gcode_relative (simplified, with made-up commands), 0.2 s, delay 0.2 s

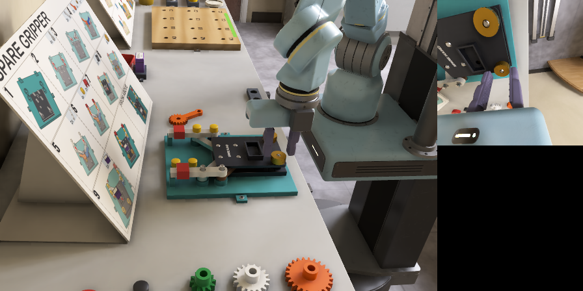R 357 408 911, 0 0 -100, -100 -5 0, 31. Camera 583 1030 1337, -14 -82 -55, -99 12 7

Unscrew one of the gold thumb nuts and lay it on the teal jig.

G91 G1 X3.3 Y5.0 Z-0.1 A0.1 B0.0 C-22.7 S30.7
